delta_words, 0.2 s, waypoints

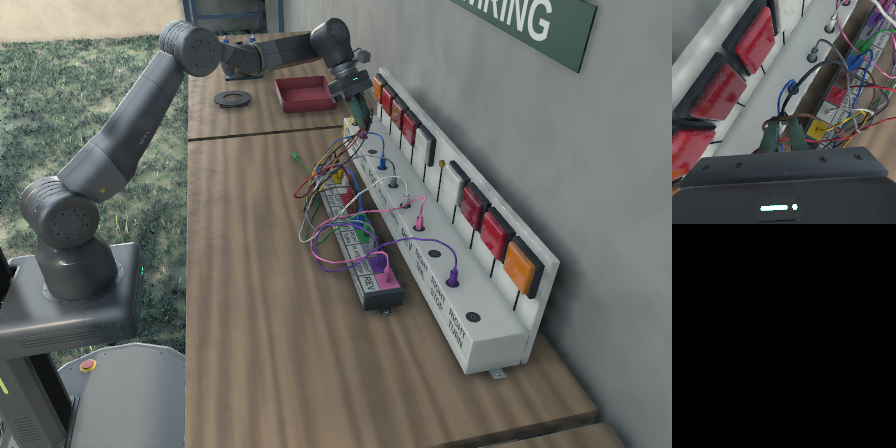R 76 562 1247, 39 85 -37, -68 -1 -74, 14. Base. Camera 1520, 0 58 82, 100 0 0

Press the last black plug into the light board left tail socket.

R right 17 down 38 away 20 tipnear 2 cw 4 tipright 2 close 13
